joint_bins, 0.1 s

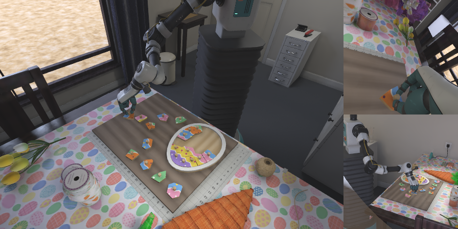R joints -9 50 94 12 -80 89, 347 -595 96, 0 0 -100, 18 -98 0, 2, tips 15 34 124, 16 58 126, 7 44 69, -10 41 62, -22 40 56. Torso joints 395. Base. Camera 1073 -476 723, -73 9 -67, 12 99 0

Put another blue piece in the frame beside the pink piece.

134 116 133 119 128 110 0 128 128 128 128 128 128 128 128 128 128 128 128 128 128 128 128 128 128 128
